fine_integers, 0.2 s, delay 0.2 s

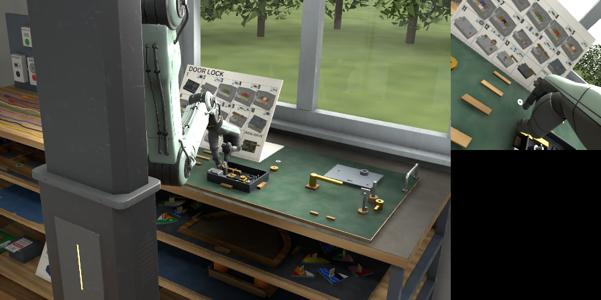R 587 157 43, 3 -3 -100, 100 -4 3, 13, tips 18 34 149, 21 79 150, 8 52 89, -13 48 80. Base. Camera -800 -758 735, 78 51 -37, 55 -83 1
58697,15709,4312,22325,21499,87,1278,1837,3362,14868,2060,7892,15006,758,5209,8903,-1339,4813,7963,0,0,0

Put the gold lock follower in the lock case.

58642,15902,6807,22299,21528,81,1333,1898,3269,14868,2049,7845,14997,745,5232,8919,-1338,4813,7974,-5,0,-1
